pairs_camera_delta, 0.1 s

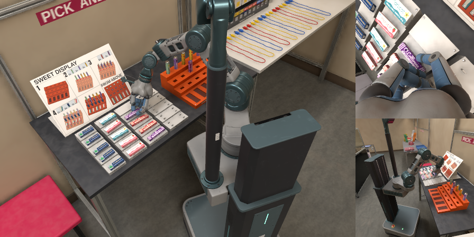R -204 -41 1417, -31 86 42, 67 -11 73, 0, tips 0 23 127, 18 0 160, 0 -18 94, -18 0 160. Base. Camera 1875, -6 -70 -71

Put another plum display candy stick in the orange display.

position x=+0 y=+1 z=+1 rotation rx=+0.0 ry=+0.1 rz=-0.1 grip=+1 thumb thumb_x=+0 thumb_y=+5 thumb_z=-6 index index_x=-12 index_y=+0 index_z=-5 middle middle_x=+0 middle_y=-5 middle_z=+0 ring ring_x=+15 ring_y=+0 ring_z=-7 | base forward=+0 left=+0 turn_left=+0.0
